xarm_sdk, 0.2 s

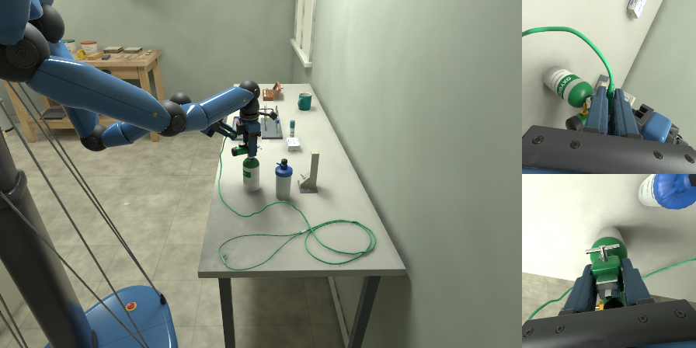R 642 27 165, 0 0 -100, -1 -100 0, 36. L 599 95 213, 79 -6 -62, 62 0 79, 11. Base. Camera 239 -966 715, 35 78 -52, 91 -41 0
right.set_servo_cartesian([642.3, 27.1, 165.1, -179.9, -0.1, -0.4])
right.set_gripper_position(329)
left.set_servo_cartesian([599.3, 94.8, 212.8, 128.0, 2.2, 87.1])
left.set_gripper_position(98)
base.move(0.0, 0.0, 0.0)

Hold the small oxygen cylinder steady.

right.set_servo_cartesian([641.8, 27.5, 166.7, -179.9, -0.1, -0.4])
right.set_gripper_position(1)
left.set_servo_cartesian([594.6, 94.3, 191.2, 129.2, 1.8, 86.8])
left.set_gripper_position(0)
base.move(0.1, 0.0, 0.0)
